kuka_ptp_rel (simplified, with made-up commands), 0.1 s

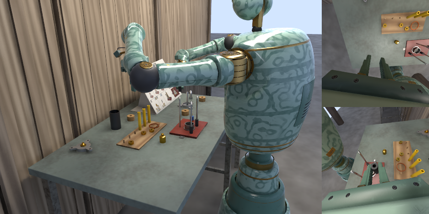R joints 96 34 -103 84 -56 75 -108, 464 -50 229, -35 71 -61, 89 45 1, 17. L joints 96 65 -69 112 152 -140 -84, 419 333 333, 0 0 -100, -10 -100 0, 26. Torso joints 353. Base. Camera -323 1127 654, 58 -74 -36, -80 -60 -4

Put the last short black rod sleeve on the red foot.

R: PTP_REL {A1 -0.12, A2 -0.37, A3 0.12, A4 0.72, A5 -0.01, A6 -1.08, A7 1.14}
R: GRIP(12.1)
L: PTP_REL {A1 -0.03, A2 0.05, A3 0.03, A4 0.00, A5 -0.01, A6 0.01, A7 -0.06}
